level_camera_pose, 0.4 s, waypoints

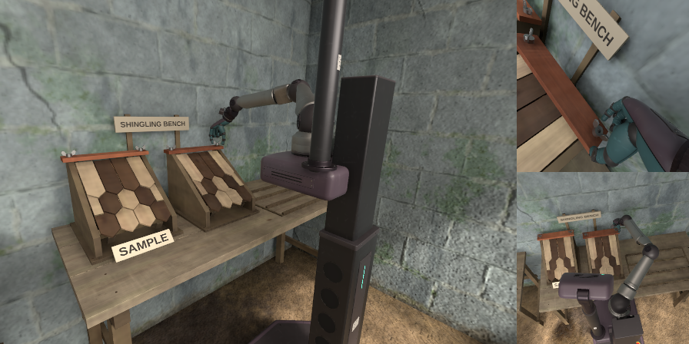R -220 184 1375, 1 100 2, -91 0 42, 33, tips 15 13 125, 15 80 126, 6 44 74, -10 40 66, -22 39 59. Base. Camera 1264, 1 25 97, 100 -4 0
R445546594501600502409500542033t500500500i500500500m500500500r500500500l500500500 B500500500

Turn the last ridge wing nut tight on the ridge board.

R446545594500600501403500525017t501508499i501492499m500500499l500500499
